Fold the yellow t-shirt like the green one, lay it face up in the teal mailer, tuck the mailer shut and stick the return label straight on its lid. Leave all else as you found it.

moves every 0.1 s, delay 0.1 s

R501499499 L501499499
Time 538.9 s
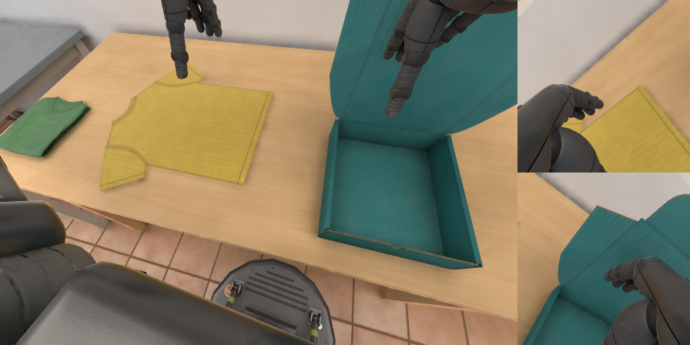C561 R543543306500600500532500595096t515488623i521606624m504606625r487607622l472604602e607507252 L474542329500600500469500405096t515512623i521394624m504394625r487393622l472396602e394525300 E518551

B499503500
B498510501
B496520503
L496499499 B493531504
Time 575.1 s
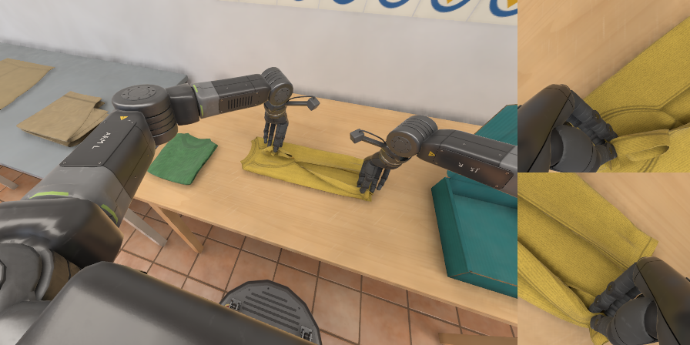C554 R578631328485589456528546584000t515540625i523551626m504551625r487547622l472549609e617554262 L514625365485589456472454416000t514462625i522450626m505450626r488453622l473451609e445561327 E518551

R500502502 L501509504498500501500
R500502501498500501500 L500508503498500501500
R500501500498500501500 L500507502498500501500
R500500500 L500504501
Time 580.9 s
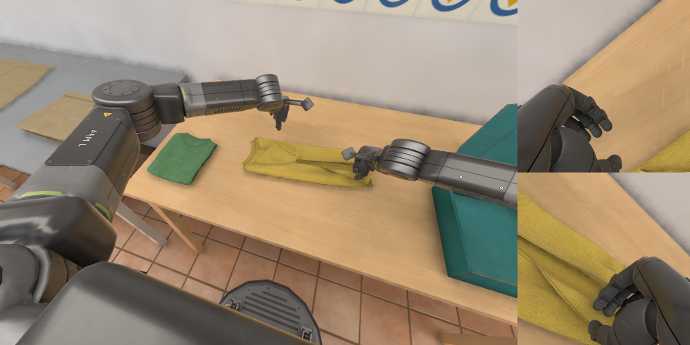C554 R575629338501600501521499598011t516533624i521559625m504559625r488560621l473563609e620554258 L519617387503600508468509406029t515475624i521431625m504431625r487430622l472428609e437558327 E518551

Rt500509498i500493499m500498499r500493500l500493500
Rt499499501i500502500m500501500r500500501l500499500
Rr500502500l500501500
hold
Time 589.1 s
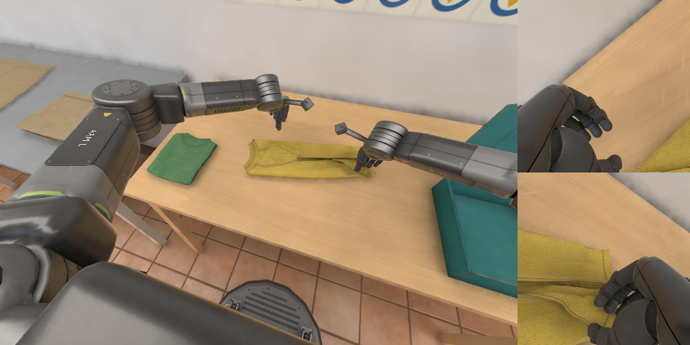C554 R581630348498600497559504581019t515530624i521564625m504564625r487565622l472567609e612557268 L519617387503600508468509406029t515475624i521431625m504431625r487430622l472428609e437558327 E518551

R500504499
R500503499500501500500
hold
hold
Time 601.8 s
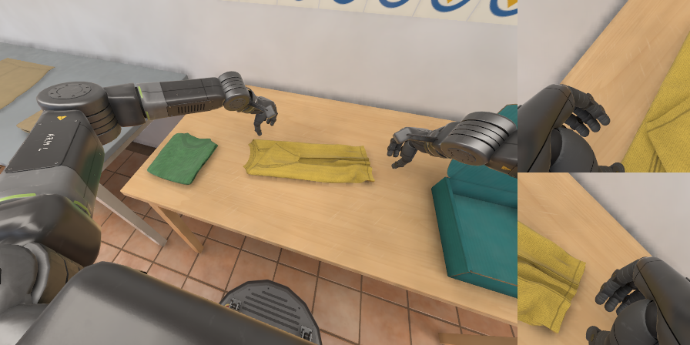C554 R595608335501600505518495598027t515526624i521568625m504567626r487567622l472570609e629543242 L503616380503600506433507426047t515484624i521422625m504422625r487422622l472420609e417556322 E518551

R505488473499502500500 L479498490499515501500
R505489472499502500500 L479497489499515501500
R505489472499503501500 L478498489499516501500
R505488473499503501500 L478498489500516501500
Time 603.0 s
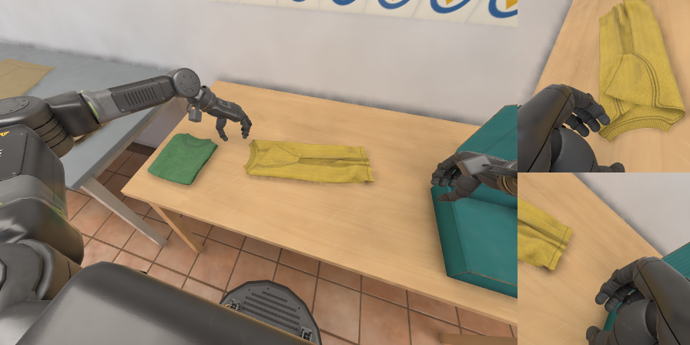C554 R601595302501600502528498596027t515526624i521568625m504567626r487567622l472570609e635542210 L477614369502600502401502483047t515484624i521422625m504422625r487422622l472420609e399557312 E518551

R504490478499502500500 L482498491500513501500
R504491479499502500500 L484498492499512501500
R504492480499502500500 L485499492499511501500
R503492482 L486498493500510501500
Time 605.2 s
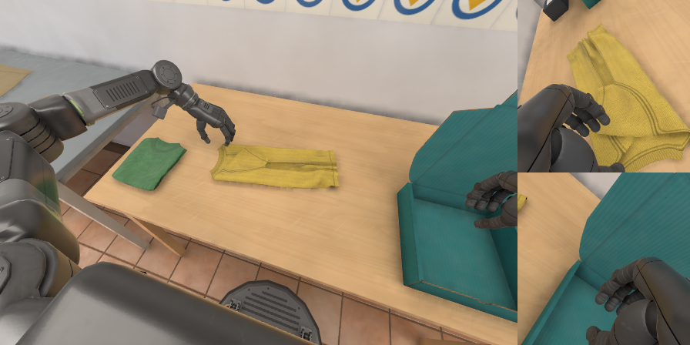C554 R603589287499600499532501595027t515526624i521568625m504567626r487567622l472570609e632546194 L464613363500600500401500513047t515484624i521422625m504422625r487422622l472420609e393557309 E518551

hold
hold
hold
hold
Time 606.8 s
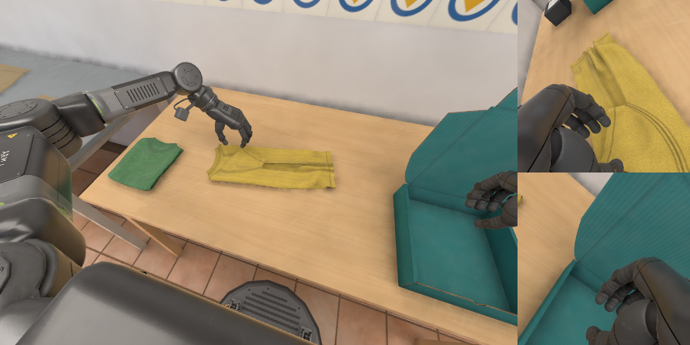C554 R604589287500600499532500595027t515526624i521568625m504567626r487567622l472570609e634546194 L482614361500600500401500513041t515481624i521425625m504425625r487424622l472422609e404559315 E518551

L535500494e521498513
L536500494e522500512
L538500494e524502512
L538500495e526501512
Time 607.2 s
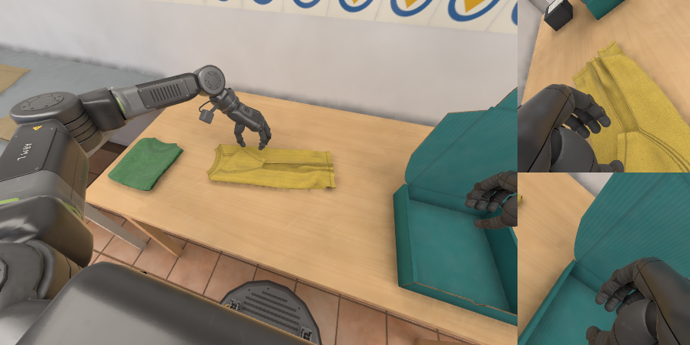C553 R604589287500600499532500595027t515526624i521568625m504567626r487567622l472570609e634546195 L497614358500600500401500513042t515481624i521425625m504425625r487424622l472422609e413559320 E518551

L538501495500500500500e528501512
L537501494
L537501494
L537500494
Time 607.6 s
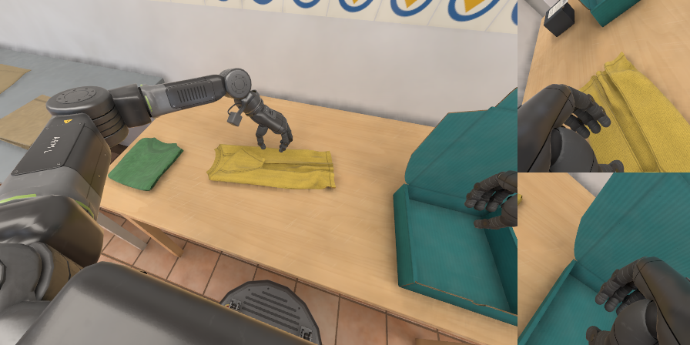C554 R604589287500600499532501595027t515526624i521568625m504567626r487567622l472570609e634546194 L513615356500600500401500513042t515481624i521425625m504425625r487424622l472422609e425559325 E518551

L536501495
L535502495e530500506
L533502495e529499505
L532501495e529500504
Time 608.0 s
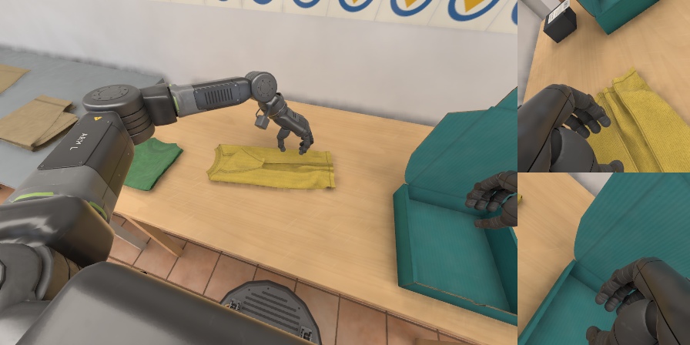C554 R604589287500600499532500595027t515526624i521568625m504567626r487567622l472570609e634546194 L529616354500600500401500513042t515481624i521425625m504425625r487424622l472422609e437559327 E518551

L531503495e528502502
L529506495
L526511496
L524514496
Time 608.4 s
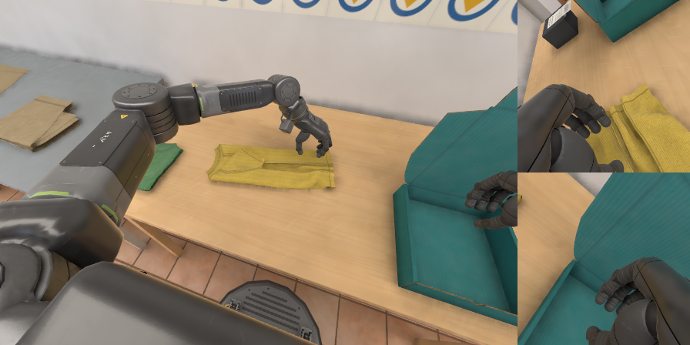C553 R604589287500600499532500595027t515526624i521568625m504567626r487567622l472570609e634546195 L542618352500600500401500513042t515481624i521425625m504425625r487424622l472422609e449561328 E518551

L523515496
L520516496
L517514497
L514511498
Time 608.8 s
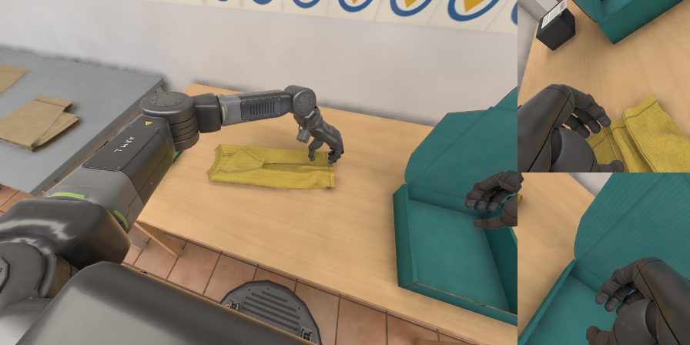C554 R604589287500600499532501595027t515526624i521568625m504567626r487567622l472570609e633546195 L551625351500600500401500513042t515481624i521425625m504425625r487424622l472422609e458565326 E518551

L508506499
hold
L499499499
hold
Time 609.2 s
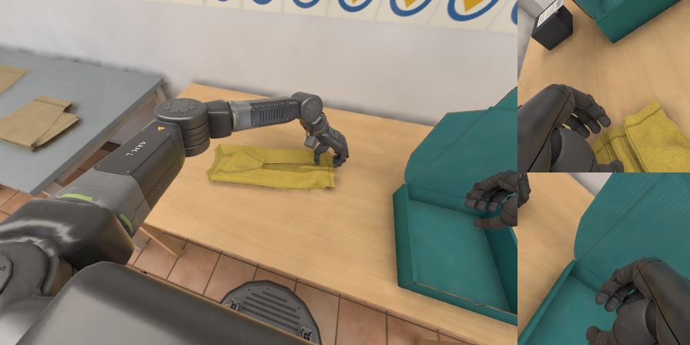C554 R604589287500600499532501595027t515526624i521568625m504567626r487567622l472570609e633546195 L554628351500600500401500513042t515481624i521425625m504425625r487424622l472422609e461567326 E518551

hold
L499502499
L499505499
L499507499
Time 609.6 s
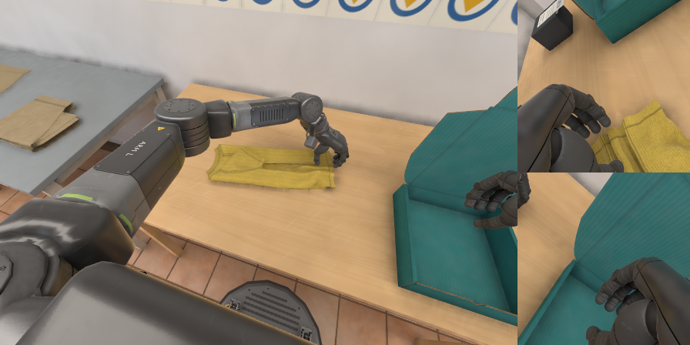C553 R604589287500600499532501595027t515526624i521568625m504567626r487567622l472570609e633546195 L555628350500600500401500513042t515481624i521425625m504425625r487424622l472422609e461567325 E518551

L500508499
L500509498e503502499
L499509498
L499507499
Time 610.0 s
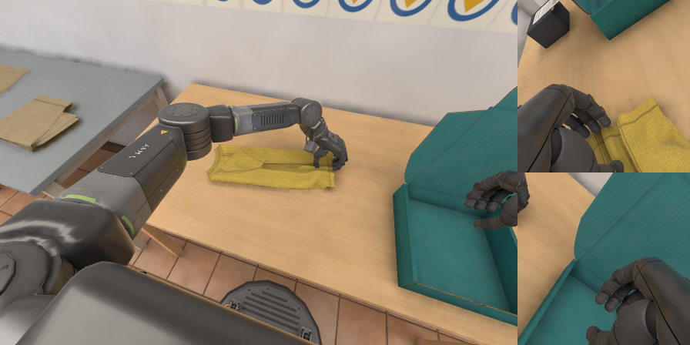C554 R604589287500600499532501595027t515526624i521568625m504567626r487567622l472570609e633546195 L555632350500600500401500513042t515481624i521425625m504425625r487424622l472422609e462569325 E518551

L499506499
L500503499
hold
L499499499
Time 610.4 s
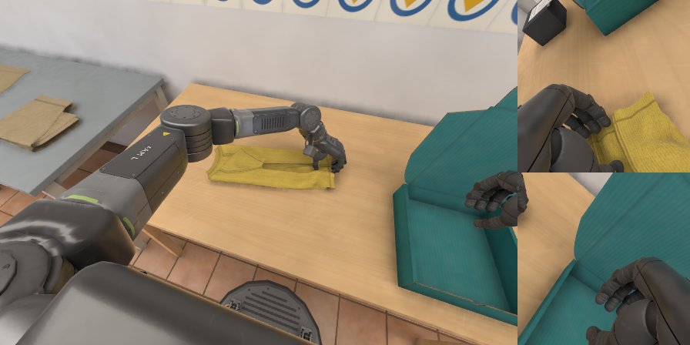C554 R604589287500600499532501595027t515526624i521568625m504567626r487567622l472570609e633546195 L555635350500600500401500513041t515481624i521425625m504425625r487424622l472422609e462570325 E518551

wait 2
L499500499
L499501499
L499502500
L499502500
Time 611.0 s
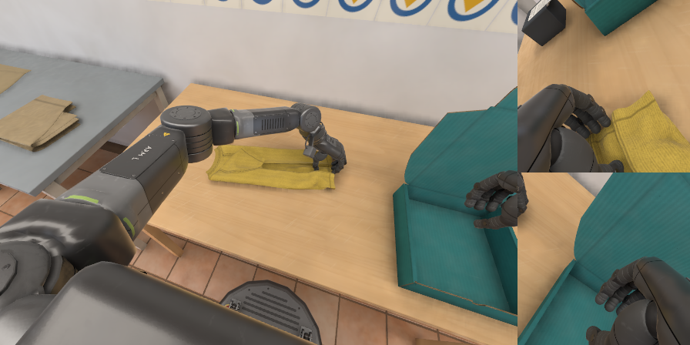C554 R604589287500600499532501595027t515526624i521568625m504567626r487567622l472570609e633546195 L555635350500600500401500513041t515481624i521425625m504425625r487424622l472422609e462570324 E518551

hold
L499502499
hold
Li500499500
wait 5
L498502500t500495500i500504500m500505500r500505500l500504500
L496502500
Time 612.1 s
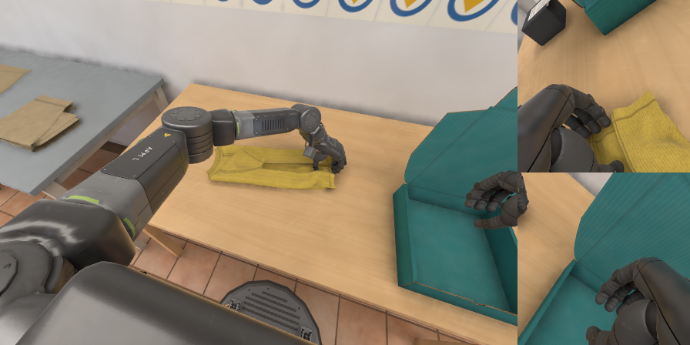C553 R604589287500600499532500595027t515526624i521568625m504567626r487567622l472570609e634546195 L555636350500600500401500513040t515481624i521426625m504426625r487425622l472423609e463571325 E518551

L495502500i500505500m500505500r500505500l500504500
L495502500t500496500i500504500m500505500r500505500l500505500
L495502500t500496500i500504500m500505500r500505500l500505500
L495502500t500496500i500505500m500505500r500505500l500505500
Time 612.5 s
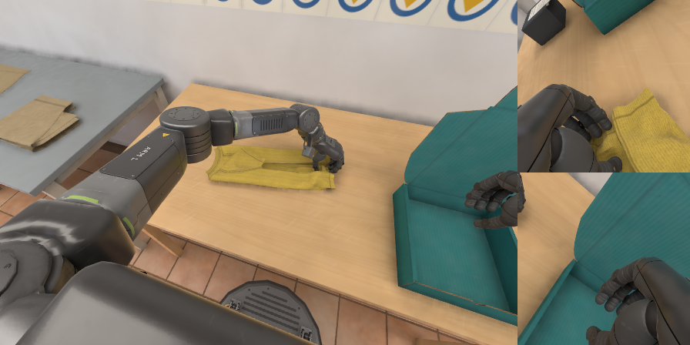C553 R604589287500600499532500595027t515526624i521568625m504567626r487567622l472570609e633546195 L554636350500600500401500513029t515476624i521431625m504433625r487432622l472430609e461571325 E518551

L495502500t500496500m500505500r500505500l501506500
L495502500t500496500i500505500m500505500r500505500l501506500
L494502500t500496500i500505500m500505500r500505500l500506500
L494502501t501496500i500505500m500505500r500505500l500506500
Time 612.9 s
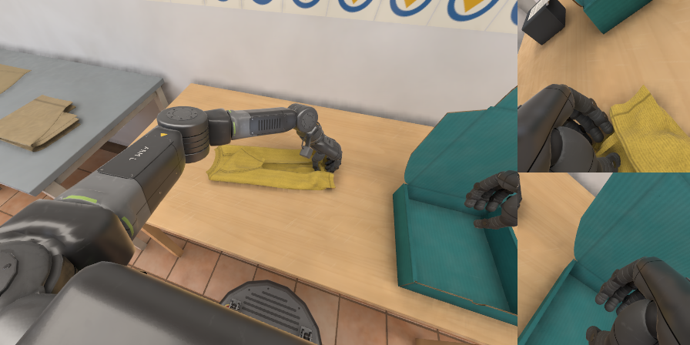C553 R604589287500600499532500595027t515526624i521568625m504567626r487567622l472570609e633546195 L553635350500600500401500513018t514471624i521437625m504439625r487438622l473437609e460571325 E518551

L495502501t501496500i500505500m500505500r500505500l500506500
L495502500t500496500i500505500m500505500r500505500l500506500
L495502500t500496500i500505500m500505500r500505500l500506500
L494502500t500496500i500505500m500505500r500506500l500506500
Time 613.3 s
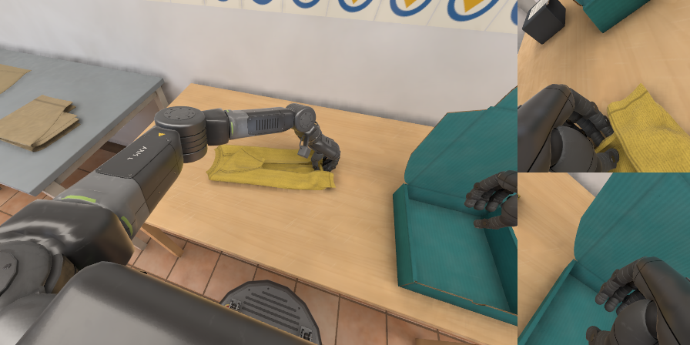C553 R604589287500600499532500595027t515526624i521568625m504567626r487567622l472570609e633546195 L552635350500600500401500513008t515467624i521442626m504445626r487445622l472445610e459571325 E518551

Lt500496500i500506500m500506500r500506500l500506500
Lt500495500i500506500m500506500r500506500
L497503500t500494500i500507499m500506499
L497503500t500493500i500507498
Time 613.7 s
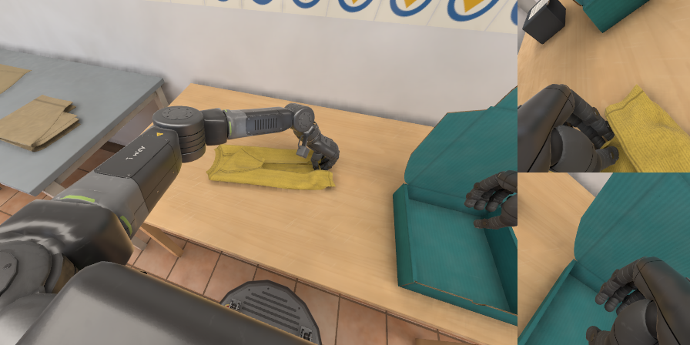C553 R604589287500600499532500595027t515526624i521568625m504567626r487567622l472570609e634546195 L551635350501600500401501513001t515465625i521447626m503450627r487452622l472451610e458571325 E518551

Lt500491497i499507498m501505498
L497502500t502478492i498514495m501508496
Lt503468485i498520491m501511494
Lt504465484i498520491m501512494
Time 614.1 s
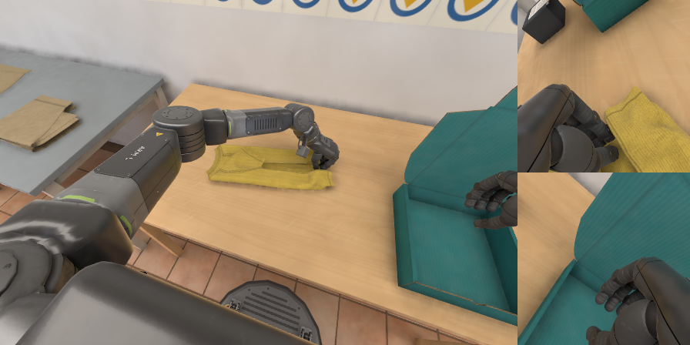C553 R604589287500600499532500595027t515526624i521568625m504567626r487567622l472570609e634546195 L551635350500600500401500513000t514464625i520449626m502451626r487452622l472451610e458571325 E518551

Lm503511494
L498502501
hold
hold
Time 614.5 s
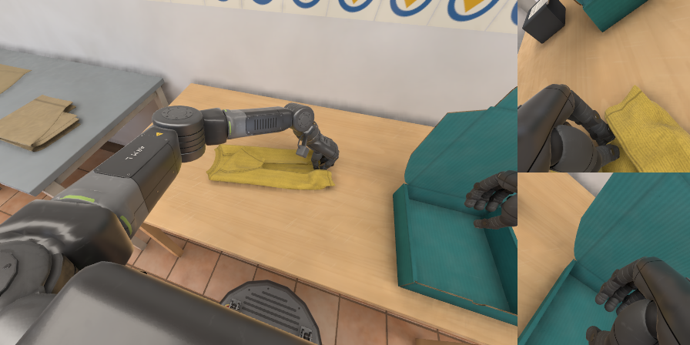C553 R604589287500600499532500595027t515526624i521568625m504567626r487567622l472570609e634546195 L551635351500600500401500513000t516464625i522449626m508451627r487452622l472451610e458571325 E518551

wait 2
L497498500
L496493500500501499500
L495489500
L495485500499500498500
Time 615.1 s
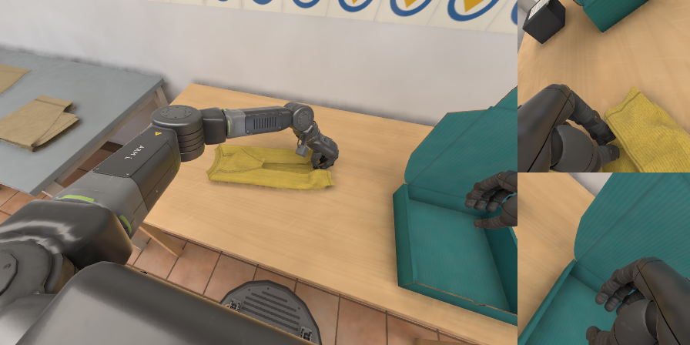C554 R604589287500600499532501595027t515526624i521568625m504567626r487567622l472570609e633546195 L550634350500600500401500514000t516464625i522449626m508450627r487452622l472451610e457570325 E518551

L495483500
L494483500500500498500
L493482500500500498500
L491482501499500498500
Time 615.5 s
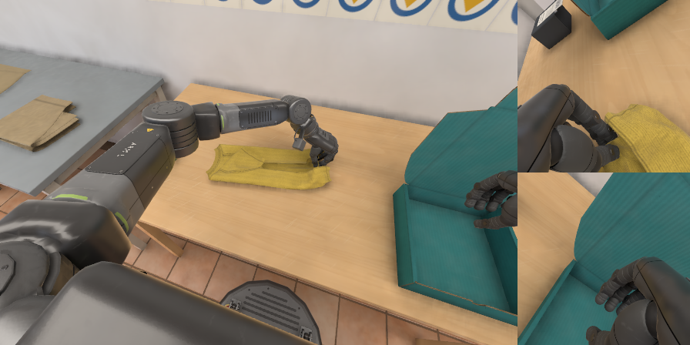C554 R604589287500600499532501595027t515526624i521568625m504567626r487567622l472570609e633546195 L548628350503600500401503514000t516464625i522449626m508450627r487452622l472451610e452567327 E518551

L491482501499500498500
L489482501500500498500
L488481500500500497500e485491502
L487481500499500497500
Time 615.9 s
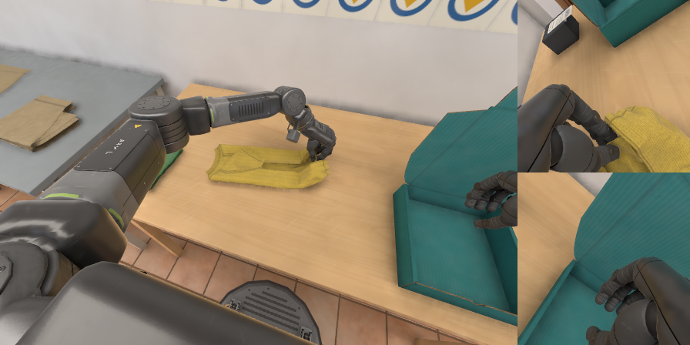C554 R604589287500600499532501595027t515526624i521568625m504567626r487567622l472570609e633546194 L545620351506600499401506514000t516464625i522449626m508450627r487452622l472451610e446564327 E518551

L485482501499500498500
L484483501500500498500
L484483501500500497500
L483484501
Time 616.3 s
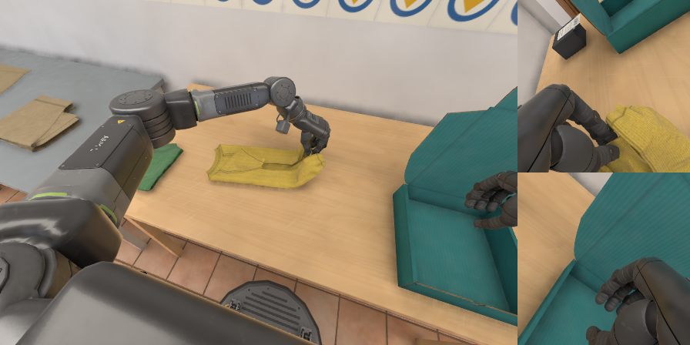C553 R604589287500600499532501595027t515526624i521568625m504567626r487567622l472570609e634546195 L539613352510600499401510514000t516464625i522449626m508450627r487452622l472451610e439562327 E518551

L483485502499500498500
L483486501499500497500
L483488501
L483489501500500497500
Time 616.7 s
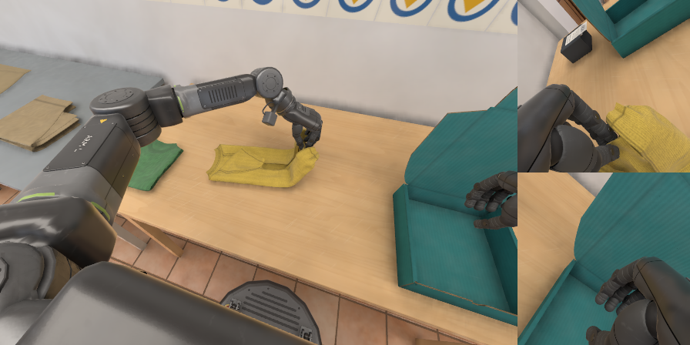C553 R604589287500600499532501595027t515526624i521568625m504567626r487567622l472570609e634546194 L533608352513599498402513514000t516464625i522449626m508450627r487452622l472451610e432561326 E518551

L484490501
L484491502499500498500e485496497
L485491501499500498500
L485492501
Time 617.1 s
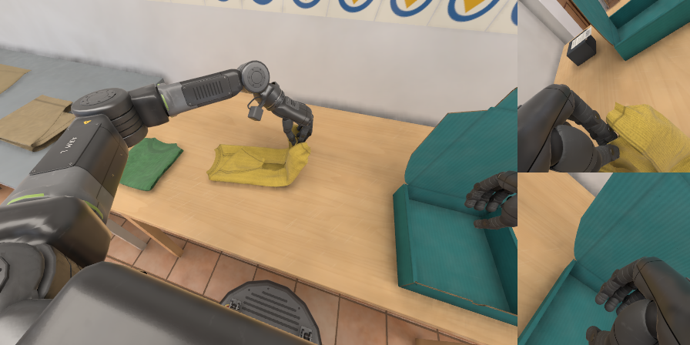C554 R604589287500600499532501595027t515526624i521568625m504567626r487567622l472570609e634546194 L526604353516599497402517513000t516464625i522449626m508450627r487452622l472451610e426560325 E518551

L487494501500501498500
L489495501
L493497500500500499500
hold
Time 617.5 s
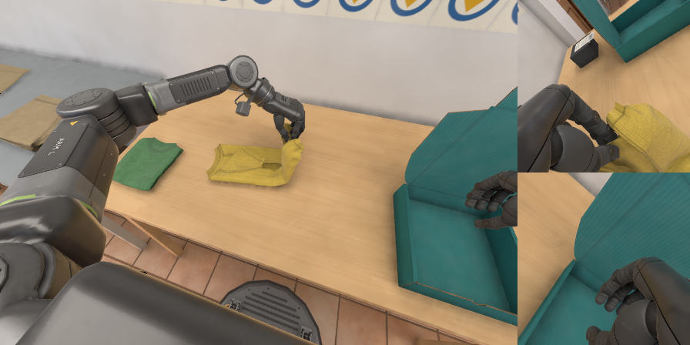C554 R604589287500600499532500595027t515526624i521568625m504567626r487567622l472570609e634546194 L522601354518598497403519514000t516464625i522449626m508450627r487452622l472451610e422560324 E518551

hold
hold
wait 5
L498499500
L494497500500500499500
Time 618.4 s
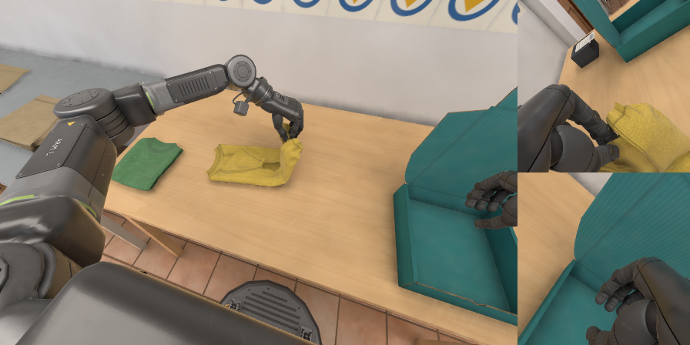C554 R604589287500600499532501595027t515526624i521568625m504567626r487567622l472570609e634546194 L522601354519598497403519514000t516464625i522449626m508450627r487452622l472451610e422560324 E518551

L490495501500500498500
L486494501499500497500
L485495501499500497500
L483496501500500497500
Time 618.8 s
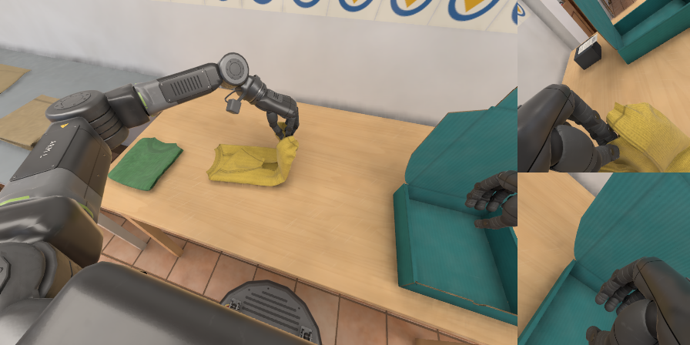C554 R604589287500600499532501595027t515526624i521568625m504567626r487567622l472570609e634546194 L517600354522598497403522514000t516464625i522449626m508450627r487452622l472451610e418561322 E518551

L483495501500499496500
L481496502499499496500
L480498502499500496500
L480499502499500495500e484502491
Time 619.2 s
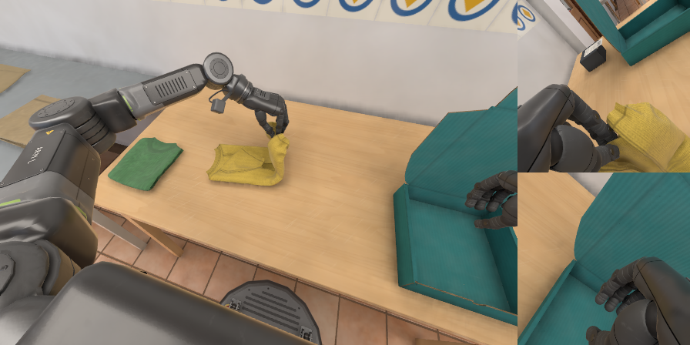C554 R604589287500600499532501595027t515526624i521568625m504567626r487567622l472570609e634546194 L510598355527596496405527513000t516464625i522449626m508450627r487452622l472451610e411562319 E518551

L479500502499500495500
L478502502499500495500
L477505502499500495500
L477508502499500495500
